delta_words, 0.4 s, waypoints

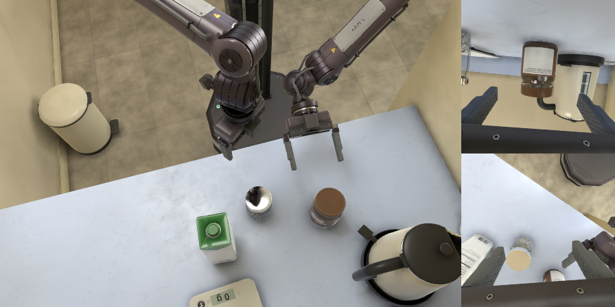R -31 772 381, 0 100 0, 63 0 78, 93. L 154 903 375, 17 26 -95, 98 0 18, 110. Camera 1001, -7 91 41, 100 7 0

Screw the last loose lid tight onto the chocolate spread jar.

R right 1 up 1 tipaway 0 L right 0 tipaway 0
